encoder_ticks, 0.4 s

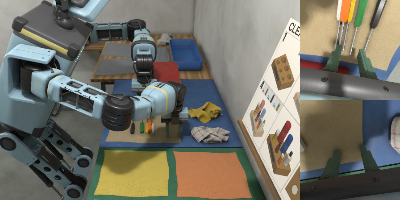R joints 107 29 -89 83 -101 83 143, 571 -160 21, 1 -1 -100, 100 2 1, 41. L joints 121 11 -100 99 -88 80 -3, 442 -15 84, -1 -1 -100, -100 1 1, 34. Torso joints 383. Base. Camera 473 -1208 769, 0 87 -48, 100 0 0
3260,2381,1030,2992,903,2997,3679,41,3426,2174,914,3171,1044,2961,2012,34,383,0,0,2048

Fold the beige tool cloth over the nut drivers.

3259,2380,1030,2991,902,2996,3678,41,3419,2173,909,2996,1063,2961,1837,39,384,0,0,2048
